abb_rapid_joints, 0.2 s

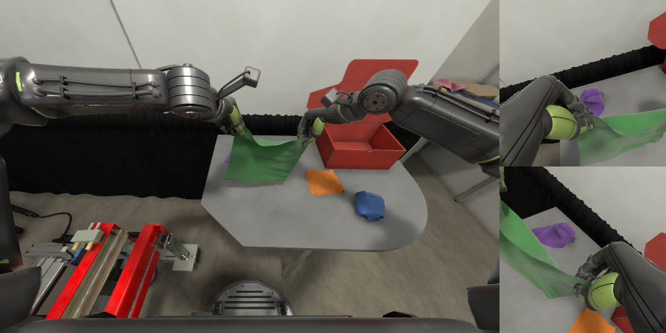R joints 91 56 -79 108 83 -64 39, 505 -171 1026, -8 21 -97, 95 32 -1, 0, tips 16 43 122, 21 57 124, 4 59 125, -13 55 122, -27 56 109. L joints 115 34 -101 115 64 -65 105, 502 24 1074, 14 -36 -92, -99 -12 -10, 0, tips 16 -38 126, 21 -52 126, 4 -51 127, -12 -47 121, -28 -49 109. Torso joints 393. Base. Head 0 48. Camera 102 -1 1360, 67 0 -74, 0 -100 0
T_ROB_R: MoveAbsJ [91.0,56.4,-79.0,107.9,82.9,-64.3,39.2], vmax, fine, tool0;
T_ROB_R: g_MoveTo 0.1;
T_ROB_R: Set_thumb [15.7,42.8,122.4];
T_ROB_R: Set_index [21.4,57.1,124.3];
T_ROB_R: Set_middle [4.0,58.7,124.5];
T_ROB_R: Set_ring [-12.8,54.8,122.1];
T_ROB_R: Set_little [-27.5,56.2,109.4];
T_ROB_L: MoveAbsJ [114.7,33.6,-101.3,115.2,64.0,-65.2,104.9], vmax, fine, tool0;
T_ROB_L: g_MoveTo 0.0;
T_ROB_L: Set_thumb [15.9,-38.4,125.9];
T_ROB_L: Set_index [21.4,-52.4,126.2];
T_ROB_L: Set_middle [4.1,-50.7,126.6];
T_ROB_L: Set_ring [-12.3,-46.8,121.4];
T_ROB_L: Set_little [-27.9,-48.7,109.1];
Set_torso [393.1];
Set_base [0.0,0.0,0.0];
Set_head [-0.1,47.9];

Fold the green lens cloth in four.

T_ROB_R: MoveAbsJ [92.7,59.2,-79.2,113.8,77.0,-66.2,42.9], vmax, fine, tool0;
T_ROB_R: g_MoveTo 0.0;
T_ROB_R: Set_thumb [16.5,52.3,118.5];
T_ROB_R: Set_index [20.8,52.0,122.4];
T_ROB_R: Set_middle [4.1,56.1,123.5];
T_ROB_R: Set_ring [-12.8,55.6,122.1];
T_ROB_R: Set_little [-27.4,56.5,109.4];
T_ROB_L: MoveAbsJ [112.1,36.5,-101.1,117.5,61.2,-59.1,100.8], vmax, fine, tool0;
T_ROB_L: Set_thumb [17.0,-60.0,118.1];
T_ROB_L: Set_index [20.0,-40.2,122.2];
T_ROB_L: Set_middle [4.6,-44.6,123.4];
T_ROB_L: Set_ring [-12.0,-47.6,121.1];
T_ROB_L: Set_little [-27.8,-48.5,109.1];
Set_base [0.0,-0.1,0.0];
